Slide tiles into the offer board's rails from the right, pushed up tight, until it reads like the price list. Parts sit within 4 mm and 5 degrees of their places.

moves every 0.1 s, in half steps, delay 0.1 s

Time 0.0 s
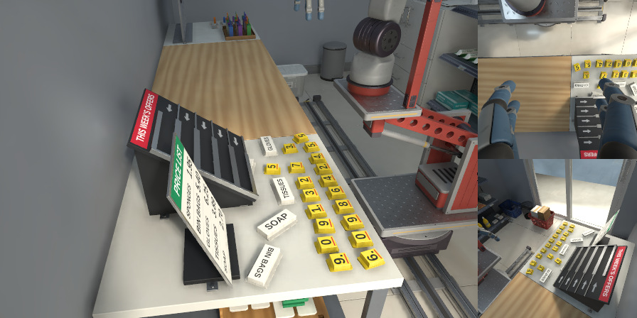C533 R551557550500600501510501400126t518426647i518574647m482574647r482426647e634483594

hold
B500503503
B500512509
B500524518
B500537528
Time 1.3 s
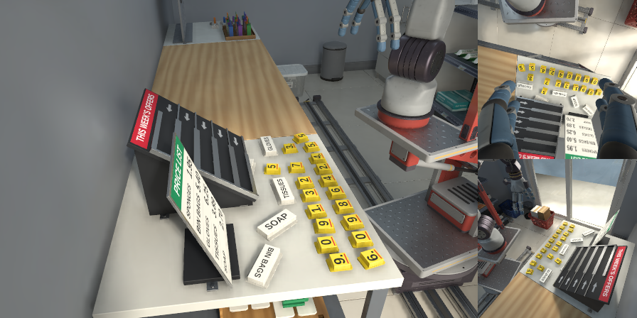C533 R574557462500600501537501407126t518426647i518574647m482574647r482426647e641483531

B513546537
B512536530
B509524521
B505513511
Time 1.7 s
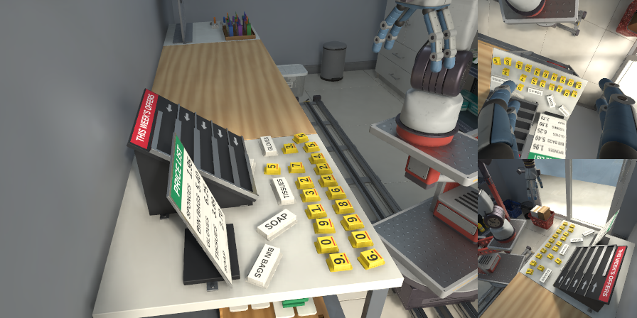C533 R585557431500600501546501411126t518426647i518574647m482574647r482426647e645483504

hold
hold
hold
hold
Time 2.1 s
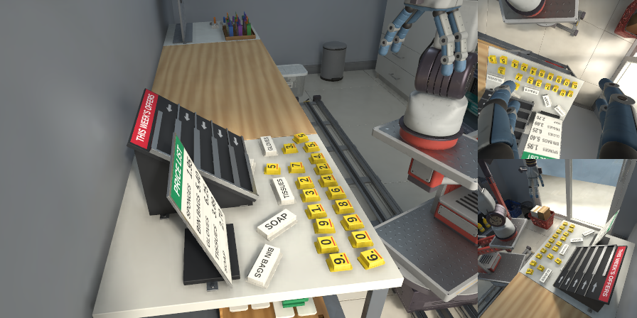C533 R586557428500600501547501412126t518426647i518574647m482574647r482426647e646483500

hold
R500502500
R498508499e497508500
R498518499e497520500
R498528499e496532502
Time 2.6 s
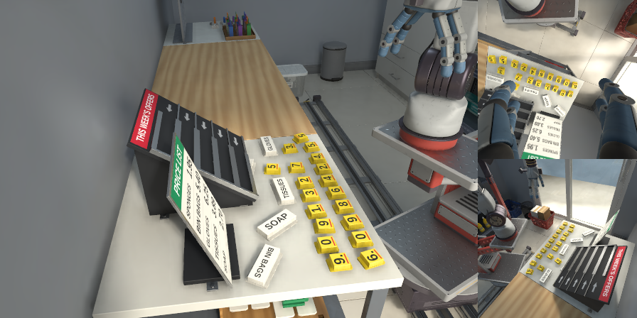C533 R586558428500600501547501412126t518426647i518574647m482574647r482426647e646484500

R500536500e495540503
R498546499e495544503
R500554500e495544503
R500550500e495544503
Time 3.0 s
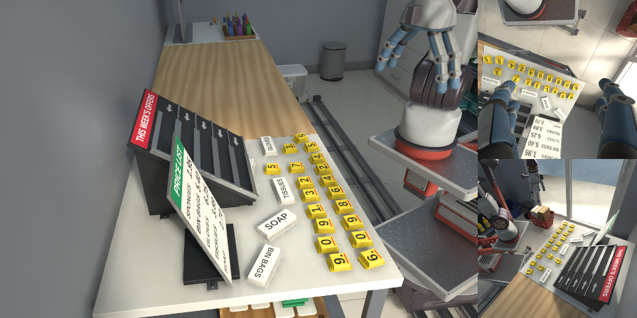C533 R586567428500600501547501412126t518426647i518574647m482574647r482426647e645492500

R500546500e495544503
R500544500e496544505
R502544501e496544505
R502540501e497544503
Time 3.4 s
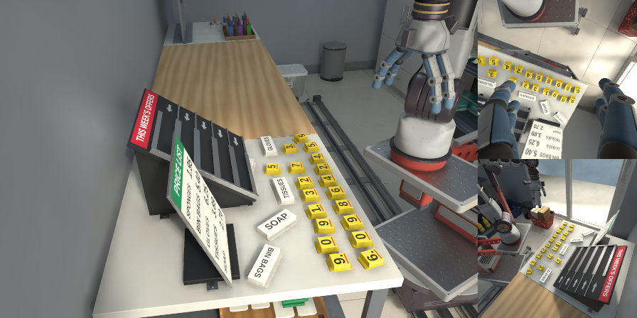C533 R586577428500600501547501412126t518426647i518574647m482574647r482426647e644501501

R500542500e497544503
R500540500e497544503
R500542500e497544503
R502540501e497544503
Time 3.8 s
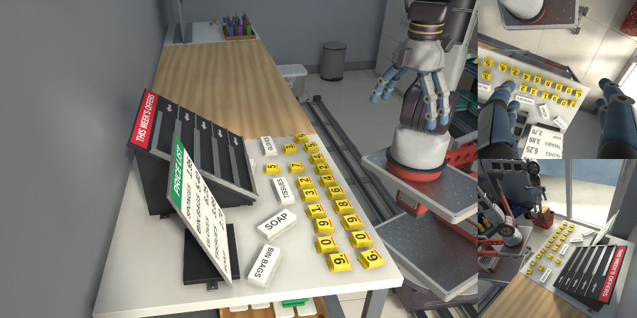C533 R586585428500600501547501412126t518426647i518574647m482574647r482426647e643510502

R502544501e497544503
R502542501e499544502
R500542500e499544502
R500542500e499544502
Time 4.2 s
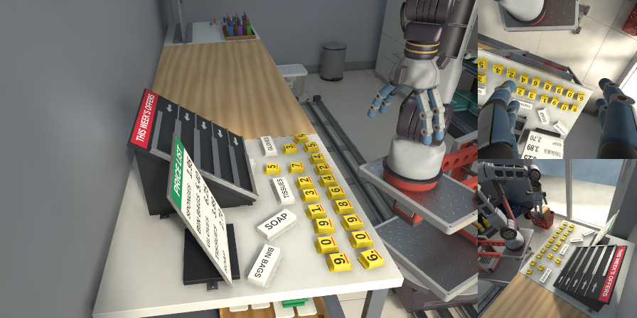C533 R586594428500600501547501412126t518426647i518574647m482574647r482426647e643519502

R500544500e499544502
R500544500e499544502
R500544500e500544500
R502544501e500544500
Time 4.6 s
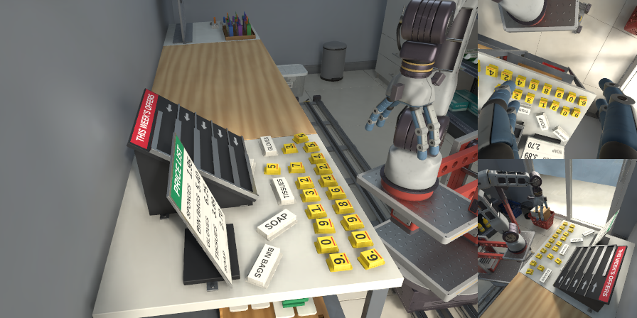C533 R586604428500600501547501412126t518426647i518574647m482574647r482426647e643529503

R502542501e500544500
R500542500e500544500
R500542500e500544500
R500538500e501544498
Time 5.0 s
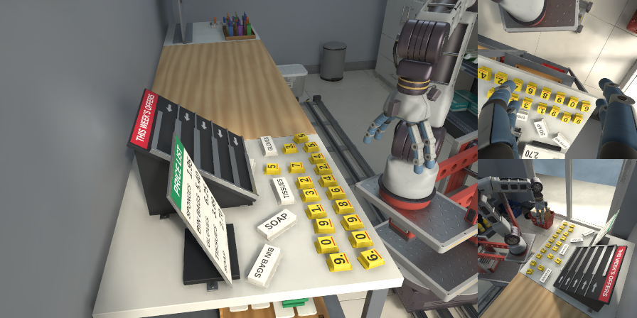C533 R586613428500600501547501412126t518426647i518574647m482574647r482426647e643538503

R500532500e503544500
R500524500e501532498
R500514500e500516500
hold
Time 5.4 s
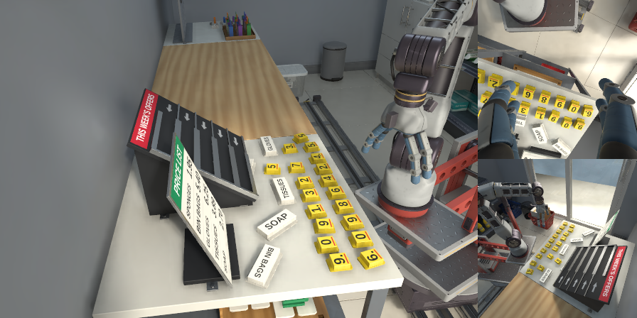C533 R586619428500600501547501412126t518426647i518574647m482574647r482426647e643547503

hold
hold
hold
R486502488500496500500t500503500i500497500m500497500r500503500
R470504474500492500500t500507500i500494500m500494500r500506500
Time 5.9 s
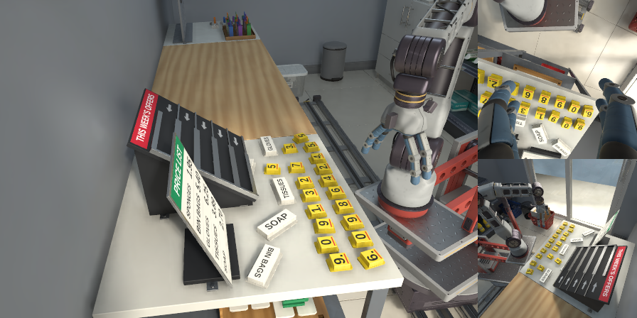C533 R586619428500600501547501412126t518426647i518574647m482574647r482426647e643547503

R449506455500488500500t500509500i500491500m500491500r500509500
R432508444500484500500t500510500i500490500m500490500r500510500
R421510436500480500500t500509500i500490500m500490500r500511500
R415508436499480502500t500507500i500489500m500489500r500511500
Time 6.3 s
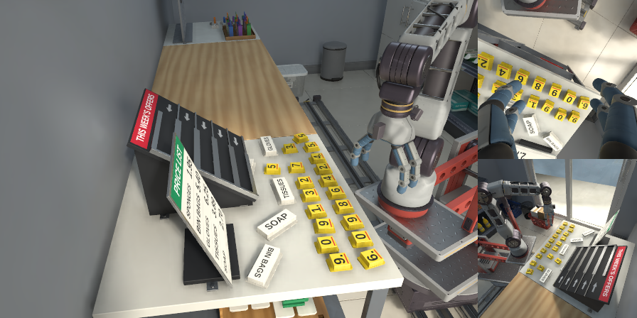C533 R574620418500600501556501417109t518438647i518562647m482562647r482438647e635545492

R414508438499480502500t500505500i500489500m500489500r500511500
R414508441499480502500t500505500i500489500m500489500r500511500
R411510444499480502500t500506500i500489500m500489500r500511500
R410510445499480502500t500507500i500490500m500490500r500510500
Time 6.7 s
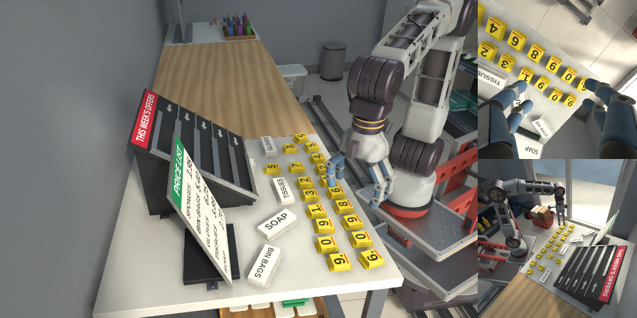C533 R556622405500600501567500426088t518445647i518549647m482549647r482451647e621546476

R410510448500480500500t500508500i500496500m500496500r500504500
R407508451500480500500t500509500i500496500m500496500r500504500
R406510453499480502500t500505500i500500499m500500499r500500499
R406512455499480502500t500503500i500488499m500488499r500512499
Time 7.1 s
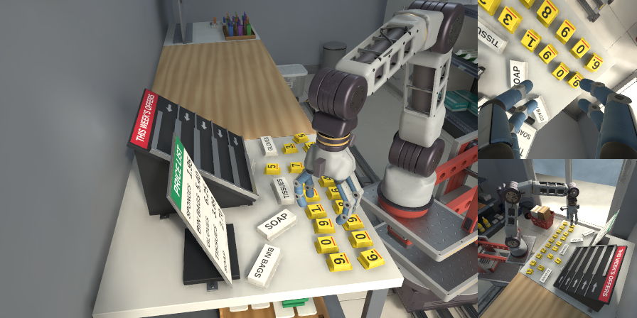C533 R536624394501600501578500437071t518455647i518542647m482542647r482458647e606551461

R406514458499480502500t500498500i500499500m500499500r500501500
R404518461499480502500t500502499
R407524464499480502500t500503499i500504500m500504500
R413530469499482502500t500504500
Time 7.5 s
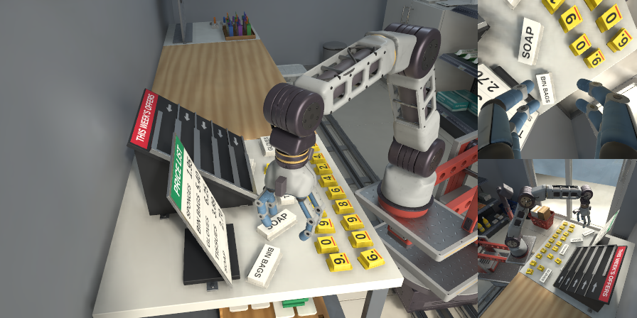C533 R517627386501600500586500449067t518457647i518539647m482539647r482461647e589560449

R437534477500486503500
R464532487500490503500
R486518495
hold
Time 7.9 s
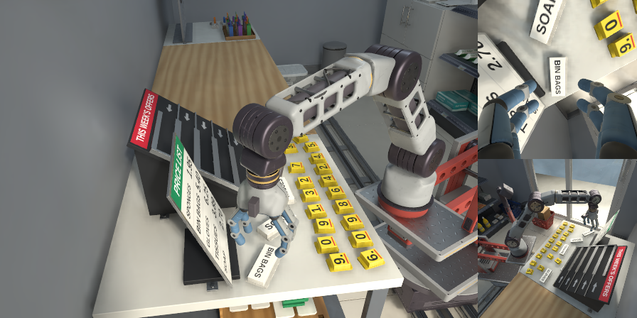C533 R505634382500600500591500458065t518460647i518540646m482540646r482460647e578569442

R500500500500500500500
hold
hold
R503510500
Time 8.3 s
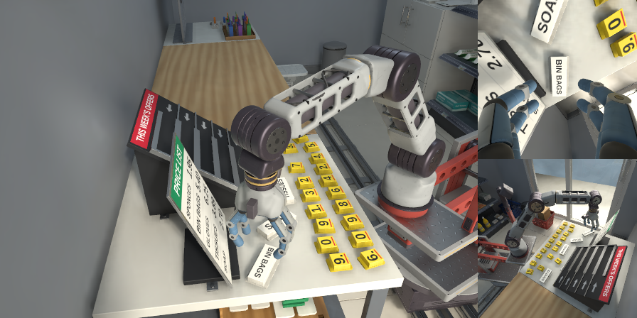C533 R505634382500600500591500458065t518460647i518540646m482540646r482460647e578570442

R504524501
R507540504
R506548505
R505542504
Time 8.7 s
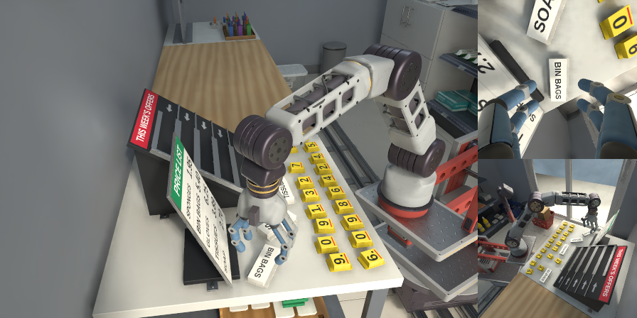C533 R506640382500600500591500458065t518460647i518541646m482541646r482460647e578569442

R503532503
R504516501
hold
hold
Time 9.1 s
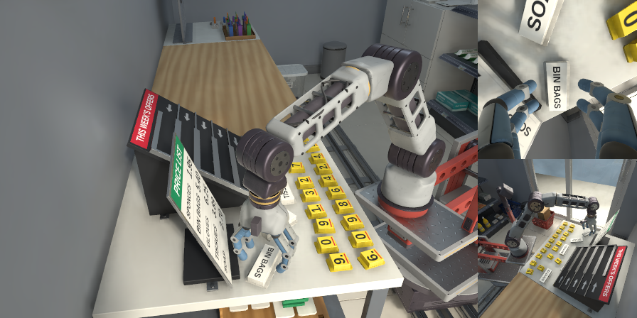C533 R507645382500600500591500458065t518460647i518541646m482541646r482460647e578569442

hold
R499516502t500502500i500498500m500498500r500502500
R497532500498502499500t500505500i500495500m500495500r500505500
R499532502t500508500i500491500m500491500r500509500
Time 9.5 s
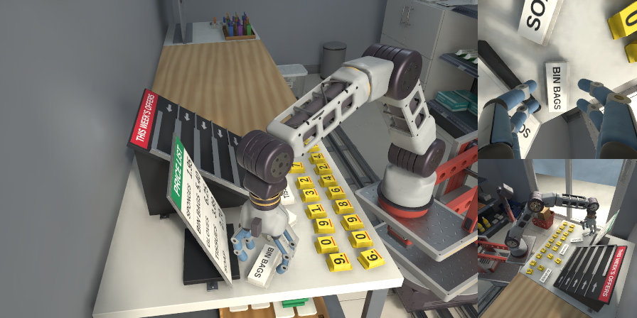C533 R506647383500600500591500458063t518461647i518540646m482540646r482460647e578569442

R499518502t500510500i500489500m500489500r500511500
R500508500t500511500i500488500m500488500r500512500
Rt500511500i500488500m500488500r500512500
R500500500t500511500i500489500m500489500r500511500
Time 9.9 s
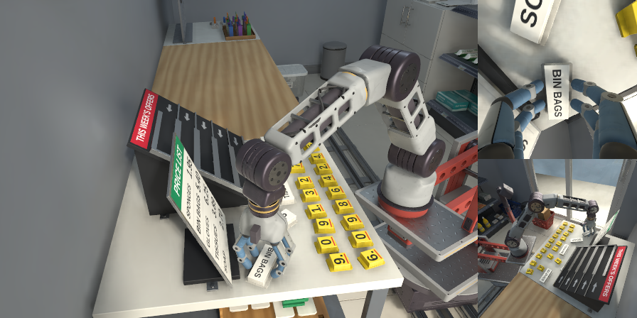C533 R506651383501600500590499457039t518473647i518528647m482528647r482473647e578570442

Rt500504499i500495499m500495499r500505499
Rt500507497i500490496m500490496r500510496
Rt500511495i500483493m500483493r500516493
Ri500484494m500484494r500516494
Ri500485495m500485495
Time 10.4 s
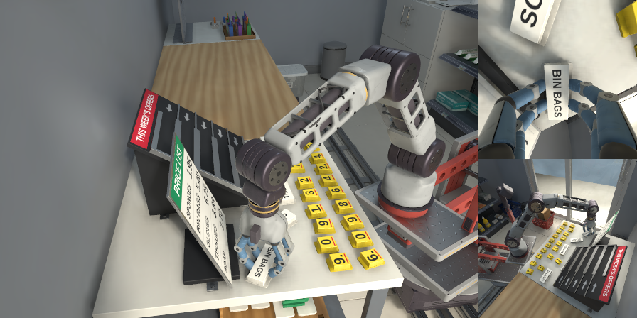C533 R506651383500600500590499457031t518477646i518524646m482523646r482477646e578570442

R500498500
R500494500
R500482500
R500466500499504502500
R500442503500512503500
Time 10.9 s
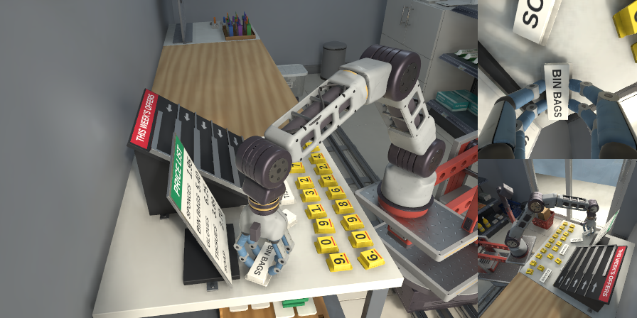C533 R506649383500600500590500457031t518477646i518524646m482523646r482477646e578569442

R499416507500526506500
R493406523498538509500
R485408545496546510500
R475426568495550512500
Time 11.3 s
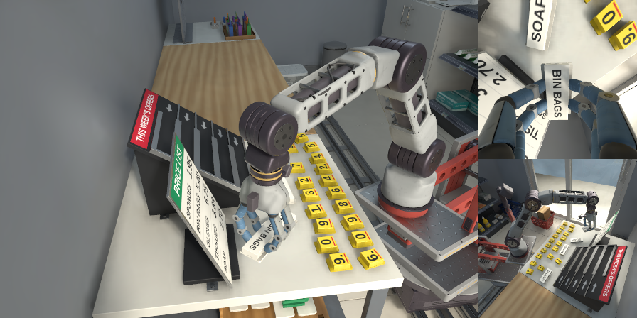C533 R505631386495600499579503439031t518477646i518524646m482523646r482477646e581566445

R470448586495554512500
R466466597492556512500
R463478600489560512500
R464482602488562514500
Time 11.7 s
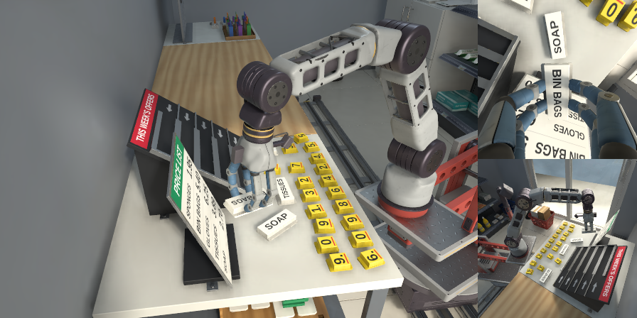C533 R498621404486599498549505413031t518477646i518524646m482523646r482477646e586559456

R464484602488564514500
R463482603485564514500
R463482603483564514500
R463482603480564514500
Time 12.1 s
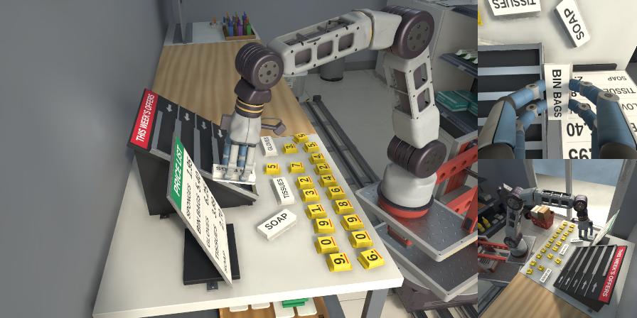C533 R490618426475597497504498400031t518477646i518524646m482523646r482477646e591554466

R464482602478564513500
R463482603477564512500
R464482602475562513500
R464484602475560513500
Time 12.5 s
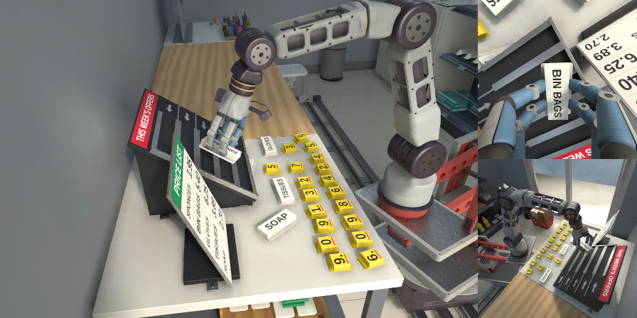C533 R482614447464593495459480411031t518477646i518524646m482523646r482477646e596551475

R466482603474560512500
R463484603472556510500
R463482603471552512500
R462482602472550510500
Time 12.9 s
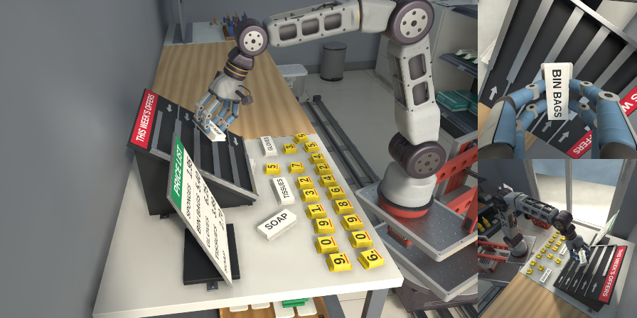C533 R474610469454589494430460441031t518477646i518524646m482523646r482477646e597550481

R463482603472548510500
R460490601474542509500
R457496598476538509500
R457510577482530505500
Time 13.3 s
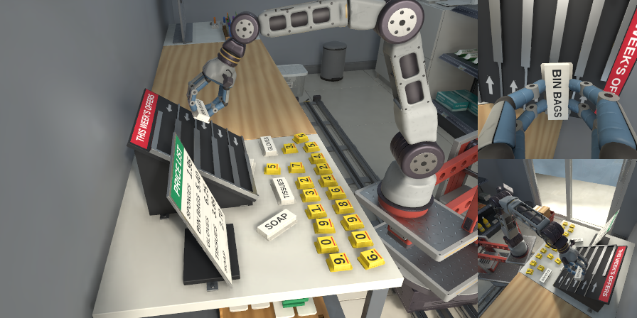C533 R466607490446584493419446476031t518477646i518524646m482523646r482477646e595551487

R464518548488520505500
R474520520495510503500
R489510506
hold
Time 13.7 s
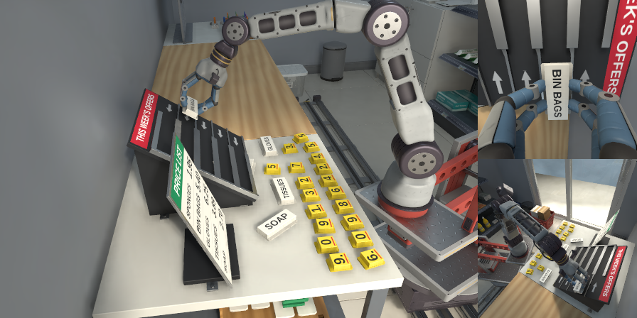C533 R460610499443582494418443490031t518477646i518524646m482523646r482477646e589553491

hold
R497510497500500500500
R494520495498502499500
R491522495
R491514498
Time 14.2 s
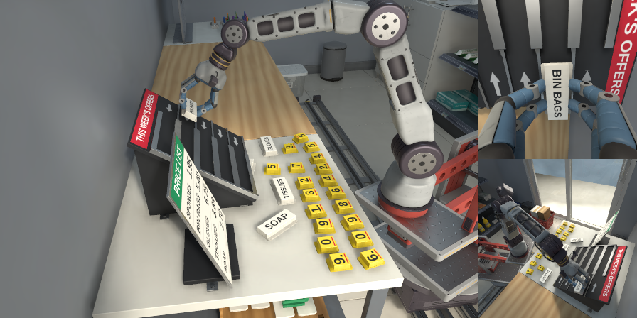C533 R459613499443582494418443491031t518477646i518524646m482523646r482477646e588554491

R491512498
R494510498
R497506495
R502502489
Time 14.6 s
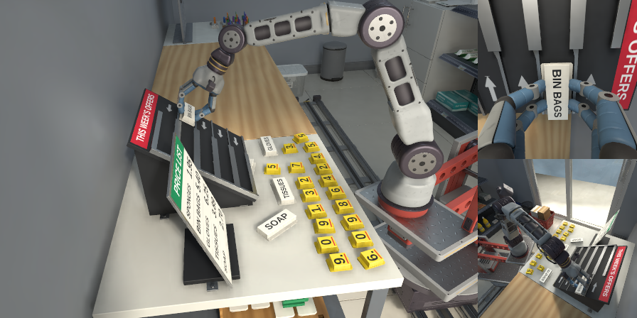C533 R457615498443582494418443492031t518477646i518524646m482523646r482477646e586555491

R503502476
R505502464
R504502459
R503500460
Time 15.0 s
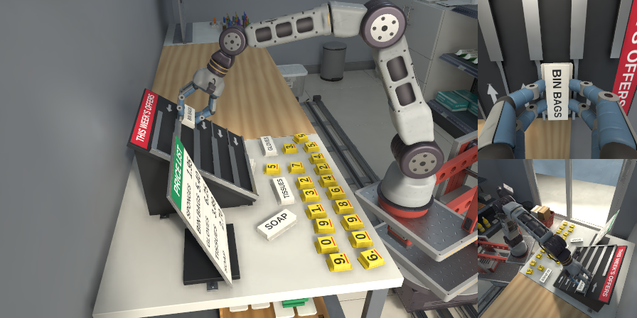C533 R458615494443582494418443492031t518477646i518524646m482523646r482477646e587554489

R501500474
hold
hold
R501500496t500508498i500489497m500489497r500512497
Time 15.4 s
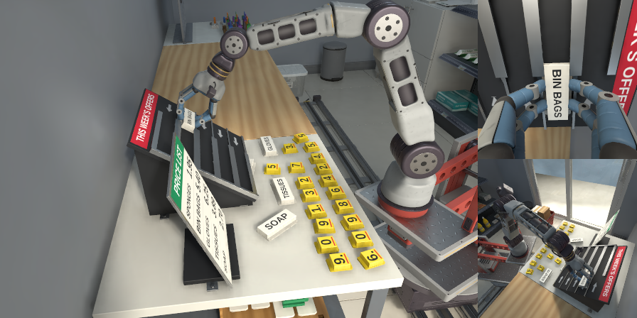C533 R458615488443582494418443492031t518477646i518524646m482524646r482477646e587554487

Rt500503499i500496499m500496499r500504499
R501500496t500499500i500501500m500501500r500499500
hold
Rt500499500r500499500
R503496500t500499500i500501500m500501500
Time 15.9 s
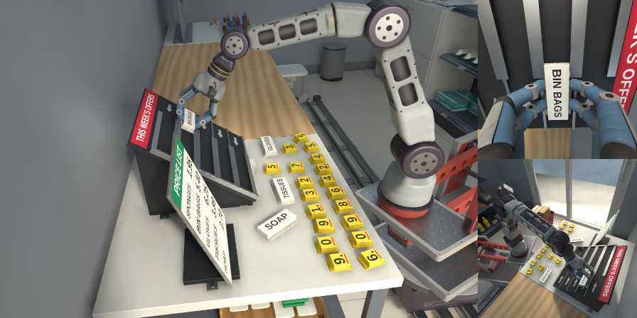C533 R458615488443582494418443491034t518475646i518525646m482525646r482475646e588554487

R517488502t500497500i500503500m500503500r500497500
R534480506501500498500t500493500i500507500m500507500r500493500
R563486513507500495500t500490500i500511500m500511500r500490500
R589500517512500489500t500489500i500512500m500512500r500489500
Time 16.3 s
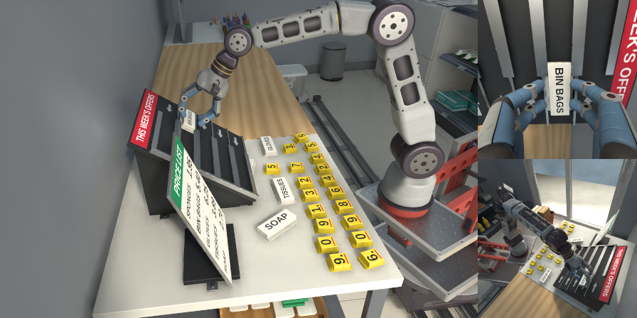C533 R462613488444582494418443491041t518472647i518529646m482529646r482472646e591552487

R602514520515502486500t500491500r500491500
R601528521517502483500t500495500r500494500
R601534521520502483500
R601536521521502482500
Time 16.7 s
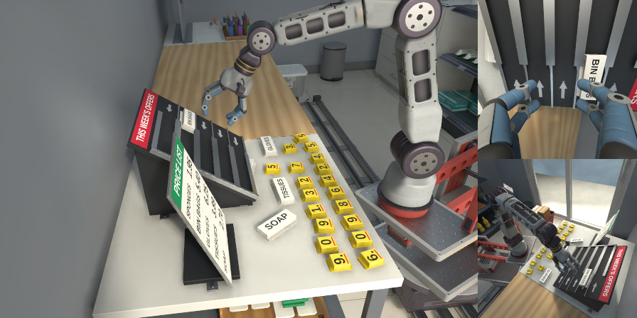C533 R482616492451587503414452487064t518460647i518540646m482540646r482461647e606548486

R599536520521504479500
R599536520521504479500
R600536519521502479500
R599536520521502479500
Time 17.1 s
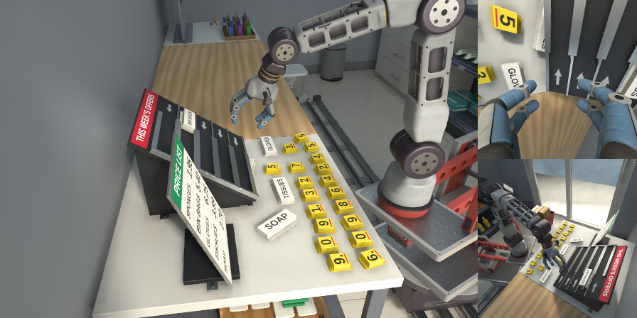C533 R503623497463591518408466482065t518460647i518540646m482540646r482460646e619545486

R599538520521502479500
R599536520521502479500
R601536521521502482500
R599538520519504482500
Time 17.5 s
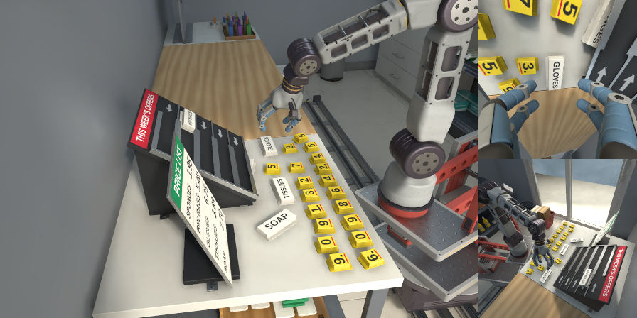C533 R525631502476592532404483479065t518460647i518540646m482540646r482460646e630545485

R598540519517504483500
R589542519516502485500
R566540515511502488500
R540534509
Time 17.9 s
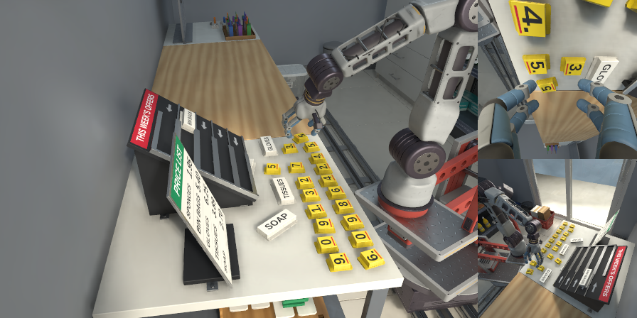C533 R545639507487589545402496479065t518460647i518540646m482540646r482460646e640545486

R519520503503500497500
hold
R500502500
hold
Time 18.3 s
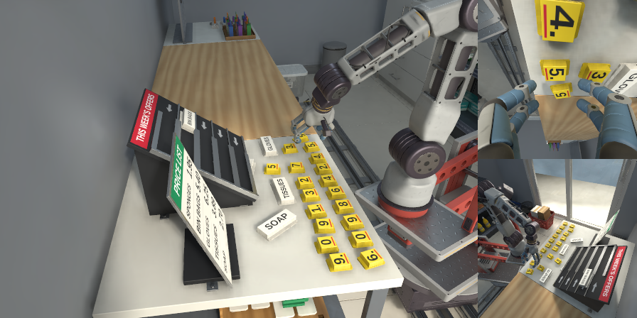C533 R551644508490588547402500479065t518460647i518540646m482540646r482460646e641545487

R500502500t500502500i500498500m500498500r500502500
R503512497498502499500t500505500i500495500m500495500r500505500
R504524495498504499500t500509500i500491500m500491500r500509500
R504524495t500510500i500489500m500489500r500511500
R503518500500502500500t500511500i500488500m500488500r500512500
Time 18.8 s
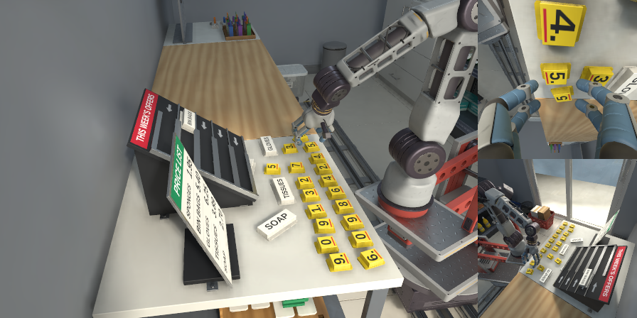C533 R551646507491588547402500481056t518465647i518536646m482536646r482464647e639545486

Rt500511500i500488500m500489500r500512500
Rt500511500i500489500m500489500r500511500
Rt500503499i500495499m500496499r500505499
Rt500506497i500489496m500492497r500508497
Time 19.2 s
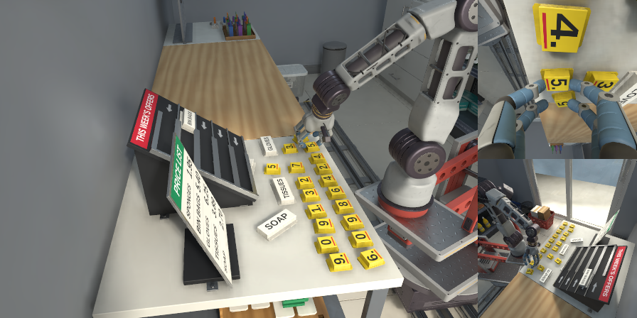C533 R552649507491588547402500481033t518476647i518525647m482523646r482478647e638545486

Rt500510495i500483493m500488495r500512494
Rt500511496i500484495r500511496
Rt500514496i500484495m500492497r500508497
R500496500m500496499
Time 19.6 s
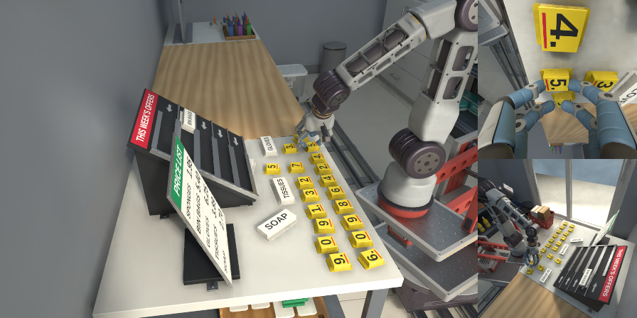C533 R552649507491588547402500481031t518476646i518523646m482511642r482490642e638545486

R498490499r500502500
R496476499
R487460499500500503500
R463442503499500507500
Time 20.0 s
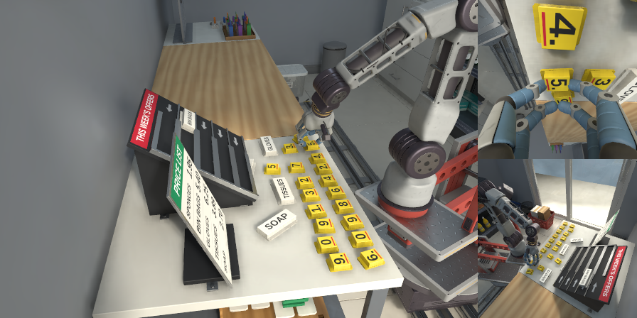C533 R551646507491588547402500481031t518477646i518524646m482508641r482493641e639545486

R435434504499502513500
R414442504500504516500
R401454504499504520500
R395460504499502520500
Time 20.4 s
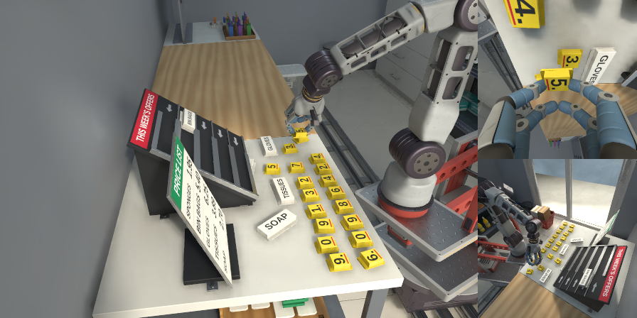C533 R542635508486588546402494483031t518477646i518524646m482508641r482493642e637545486

R395462504497502521500
R395464504499502523500
R395464504497502524500
R397466503497502524500
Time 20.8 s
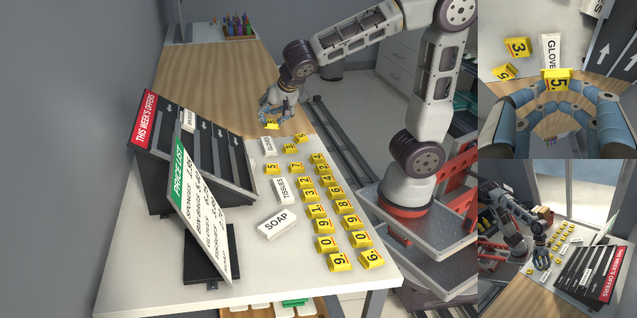C533 R517626509473585545404478485031t518477646i518524646m482508641r482493642e624545485

R398466504497504524500
R395464504497504524500
R395464504497502524500
R395464504497502521500
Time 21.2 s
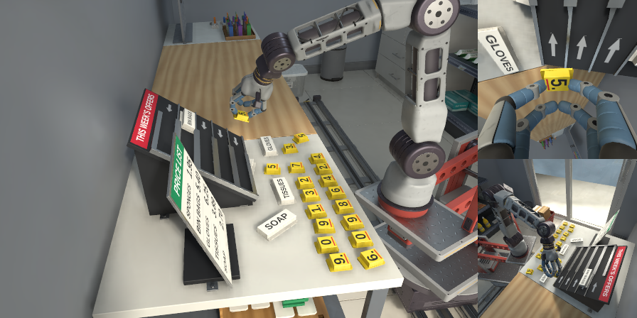C533 R494618509461581544408461489031t518477646i518524646m482508641r482493642e611546485

R395466504497502521500
R395470504497500519500
R401476504497500516500
R421490503498500511500
